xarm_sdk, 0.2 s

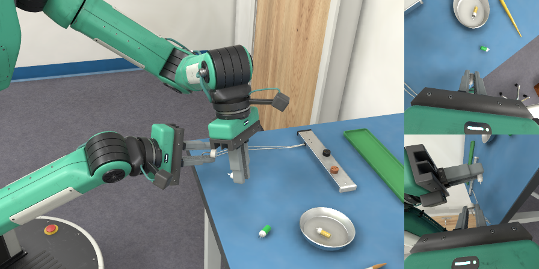R 562 279 85, 38 89 -27, 16 -35 -92, 16. L 648 273 77, 29 -10 -95, 12 -98 14, 11. Camera 1003 -266 610, -53 63 -57, 76 64 0
right.set_servo_cartesian([562.2, 279.3, 84.8, -106.2, -15.8, -18.5])
right.set_gripper_position(125)
left.set_servo_cartesian([648.3, 273.2, 76.9, 171.5, -15.5, 9.4])
left.set_gripper_position(85)

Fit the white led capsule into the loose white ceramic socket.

right.set_servo_cartesian([562.1, 279.3, 85.0, -106.2, -15.8, -18.5])
right.set_gripper_position(80)
left.set_servo_cartesian([640.4, 291.9, 85.4, 168.2, -14.7, 18.2])
left.set_gripper_position(62)
